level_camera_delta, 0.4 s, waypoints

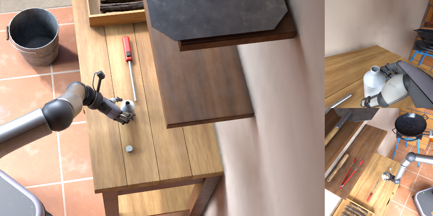R -29 1726 799, 56 72 41, 60 0 -80, 63, tips 13 3 105, 18 78 106, 3 78 105, -10 79 102. Camera 1789, 5 91 42, 100 -6 0

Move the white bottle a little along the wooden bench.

R501501501500500500497t500499499i500497499m500496500r500495500
